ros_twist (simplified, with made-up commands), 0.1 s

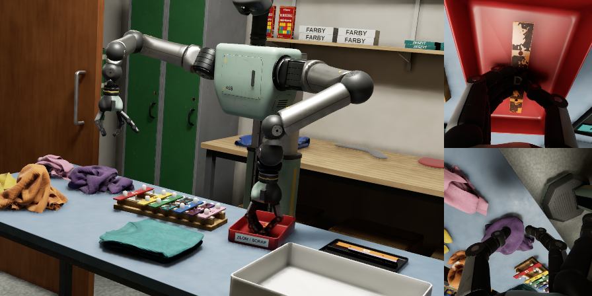R 448 -381 986, 0 0 -100, -90 43 0, 24, tips 0 -22 145, 23 102 129, 0 20 147, -23 102 129. L 443 402 823, 0 0 -100, -38 92 0, 11, tips 0 13 142, 23 -15 146, 0 -15 145, -23 -15 145. Base. Camera 1764 1395 1380, -73 -66 -19, -68 73 8

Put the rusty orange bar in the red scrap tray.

right_twist: {linear: {x: 0.000, y: 0.000, z: 0.000}, angular: {x: 0.00, y: 0.00, z: 0.00}}
right_gripper: {position: 0.024}
right_thumb: {thumb_x: 0.000, thumb_y: 0.000, thumb_z: 0.000}
right_index: {index_x: 0.000, index_y: 0.000, index_z: 0.000}
right_middle: {middle_x: 0.000, middle_y: 0.000, middle_z: 0.000}
right_ring: {ring_x: 0.000, ring_y: 0.000, ring_z: 0.000}
left_twist: {linear: {x: 0.000, y: 0.000, z: 0.005}, angular: {x: 0.00, y: 0.00, z: 0.00}}
left_gripper: {position: 0.020}
left_thumb: {thumb_x: 0.000, thumb_y: 0.145, thumb_z: 0.050}
left_index: {index_x: 0.000, index_y: -0.085, index_z: 0.020}
left_middle: {middle_x: 0.000, middle_y: -0.085, middle_z: 0.020}
left_ring: {ring_x: 0.000, ring_y: -0.085, ring_z: 0.020}
cmd_vel: {linear: {x: 0.000, y: 0.000}, angular: {z: 0.00}}
